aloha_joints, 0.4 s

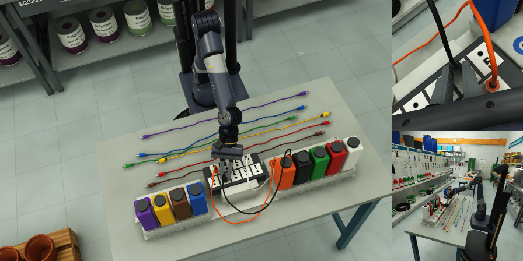R joints 2 21 99 -43 24 57, 582 -79 112, 64 -30 -71, -42 -91 1, 15. Torso joints 378. Base. Camera 1222 -237 1443, -55 7 -83, 27 96 -10
[0.032, 0.366, 1.723, -0.759, 0.422, 0.999, 0.14, 0.378, 0.000, 0.000, 0.000]

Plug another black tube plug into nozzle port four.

[0.029, 0.364, 1.724, -0.761, 0.424, 1.002, 0.23, 0.378, 0.000, 0.000, 0.000]
